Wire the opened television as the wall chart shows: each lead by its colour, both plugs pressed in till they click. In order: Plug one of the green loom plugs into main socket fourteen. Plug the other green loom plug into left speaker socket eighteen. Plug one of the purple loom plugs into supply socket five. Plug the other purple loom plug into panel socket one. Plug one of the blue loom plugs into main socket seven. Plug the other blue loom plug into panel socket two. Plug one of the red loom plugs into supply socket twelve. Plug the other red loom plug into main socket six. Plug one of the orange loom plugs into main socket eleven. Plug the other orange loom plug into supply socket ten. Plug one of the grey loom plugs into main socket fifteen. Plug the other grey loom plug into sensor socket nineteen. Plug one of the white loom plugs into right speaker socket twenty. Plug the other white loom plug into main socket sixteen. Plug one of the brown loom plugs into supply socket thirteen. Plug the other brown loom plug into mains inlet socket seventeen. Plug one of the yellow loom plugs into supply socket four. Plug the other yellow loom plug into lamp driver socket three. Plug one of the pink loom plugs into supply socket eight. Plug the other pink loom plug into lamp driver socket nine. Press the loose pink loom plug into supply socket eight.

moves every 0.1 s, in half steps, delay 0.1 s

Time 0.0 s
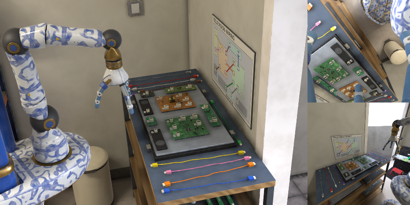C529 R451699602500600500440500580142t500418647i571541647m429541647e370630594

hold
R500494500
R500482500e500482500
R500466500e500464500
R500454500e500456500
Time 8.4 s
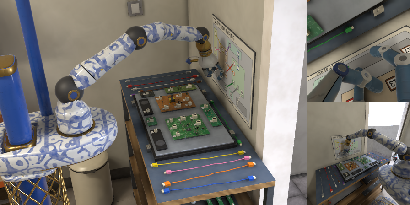C529 R552734711522595522567469568044t500529602i526515647m474515647e469657657

R500500503501500499500
R500498500
hold
R501502499
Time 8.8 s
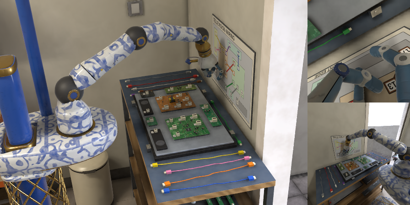C529 R552734712522595523567468567044t500529603i526515647m474515647e469657657

R503510500
R501524501
R503542503
R506556503
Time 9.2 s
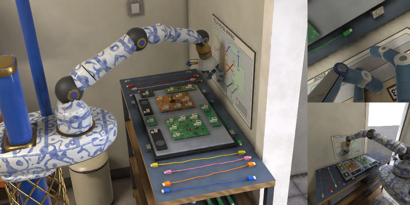C529 R552738712522595523567468567043t500529603i526515647m474515647e470659658

R507560504
R507556504501500499500
R507544501m498503499
R506528500m496506499
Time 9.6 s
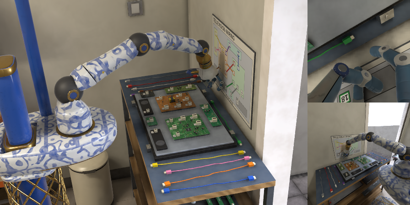C529 R553750713524594523567467567042t500529602i526515647m475513647e472665659

R506512500m494508499
Rm492511500
Rm492512501
Rm492512502
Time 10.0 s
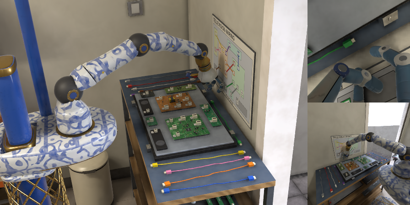C529 R552752713525594523567466566043t500529603i526515647m474515646e472665660

R508504497m492511502
R507512493m493510503
R504526487m494508503
R501542482500500506500m494505503
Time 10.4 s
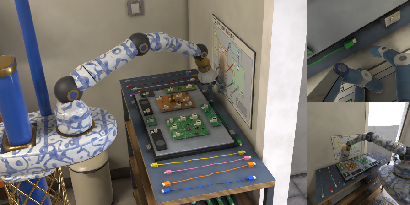C529 R552755712525594523567466567045t500529602i526515647m473519648e472665659

R496546480m495500501
R495540485m497495499
R495532490m501491497
R498518496500500500500m504495498
